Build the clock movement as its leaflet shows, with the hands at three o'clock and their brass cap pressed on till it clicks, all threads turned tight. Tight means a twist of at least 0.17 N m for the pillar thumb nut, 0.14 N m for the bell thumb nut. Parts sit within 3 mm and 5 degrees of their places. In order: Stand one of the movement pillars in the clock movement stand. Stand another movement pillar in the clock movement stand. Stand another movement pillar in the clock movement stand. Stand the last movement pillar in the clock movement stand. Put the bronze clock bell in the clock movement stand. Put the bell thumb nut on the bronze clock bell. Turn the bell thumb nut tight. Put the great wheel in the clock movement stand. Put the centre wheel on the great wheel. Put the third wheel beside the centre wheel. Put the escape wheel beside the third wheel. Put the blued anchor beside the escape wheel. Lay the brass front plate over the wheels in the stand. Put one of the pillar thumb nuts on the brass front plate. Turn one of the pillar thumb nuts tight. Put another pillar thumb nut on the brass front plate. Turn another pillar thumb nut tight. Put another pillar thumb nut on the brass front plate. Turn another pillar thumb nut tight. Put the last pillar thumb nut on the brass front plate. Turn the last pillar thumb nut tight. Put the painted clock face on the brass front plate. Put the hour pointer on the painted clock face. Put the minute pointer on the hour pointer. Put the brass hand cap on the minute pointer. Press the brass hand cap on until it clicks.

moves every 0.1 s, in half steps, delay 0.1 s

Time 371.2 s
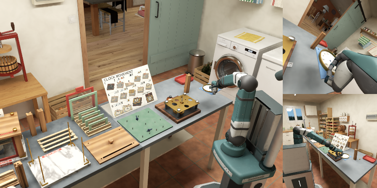C532 R643756679500598519499481598000t517538606i519552608m507545563e648670562

B506500503
B517500510
B531501519
B543501528
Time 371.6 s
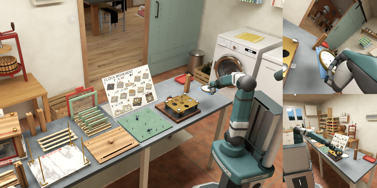C532 R637756677499598519497481598000t517538606i519552608m507545563e645670561

R497498497 B553502533
B560502537
B565502540
B568502542
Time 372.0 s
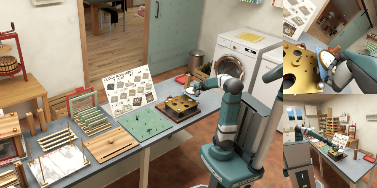C532 R604756667497598519488481597000t517538606i519552608m507545563e626670553

B568503543
R500498500 B564503542
B559502537
Rt504516491i504483485 B550501530
